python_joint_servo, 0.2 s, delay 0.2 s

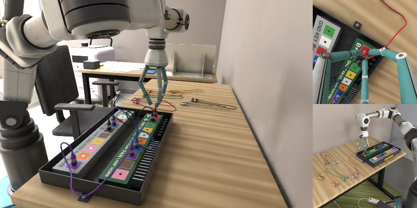R joints 142 66 -121 111 -76 87 -98, 499 -289 92, -1 1 -100, 75 -67 -1, 22, tips 0 -18 200, 15 9 200, -15 9 199. Torso joints 150. Base. Camera 186 -887 346, 44 82 -36, 89 -46 2
arm.servo_j([2.475, 1.155, -2.117, 1.932, -1.326, 1.524, -1.708])
arm.gripper.move(0.022)
arm.move_thumb(0.000, -0.018, 0.200)
arm.move_index(0.015, 0.009, 0.200)
arm.move_middle(-0.015, 0.009, 0.199)
torso.move(0.150)
base.move(0.000, 0.000, 0.000)

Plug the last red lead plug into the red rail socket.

arm.servo_j([2.392, 1.074, -2.098, 1.788, -1.037, 1.446, -1.667])
arm.move_index(0.016, 0.009, 0.199)
arm.move_middle(-0.015, 0.009, 0.200)
torso.move(0.152)
